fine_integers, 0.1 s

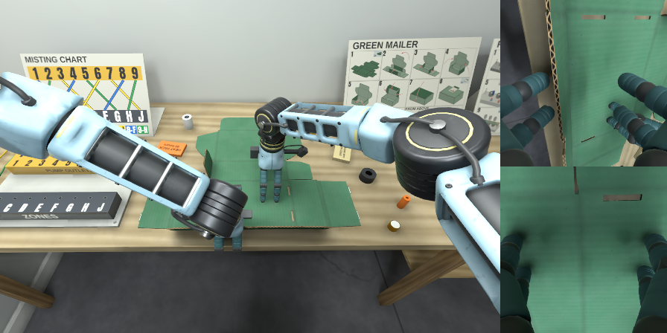R 568 -53 15, 1 0 -100, -100 0 -1, 112, tips 19 -66 132, 19 66 131, -19 66 131, -19 -66 131. L 412 46 59, 43 0 -90, 90 1 43, 59, tips 19 38 120, 19 -37 120, -19 -37 120, -19 38 120. Base. Head 0 48. Camera 129 0 561, 66 0 -75, 0 -100 0
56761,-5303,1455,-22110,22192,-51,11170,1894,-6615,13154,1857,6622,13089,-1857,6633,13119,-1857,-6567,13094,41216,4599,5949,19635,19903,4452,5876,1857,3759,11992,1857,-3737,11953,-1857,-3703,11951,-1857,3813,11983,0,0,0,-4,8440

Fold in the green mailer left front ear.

56803,-5395,242,-22029,22088,-356,10133,1892,-6414,13154,1857,5973,13338,-1857,6179,13307,-1857,-6306,13250,40891,5109,6093,19798,20067,4205,6888,1857,4559,12892,1857,-4737,13053,-1857,-4703,13051,-1857,4713,13083,-6,-1,2,8,8422
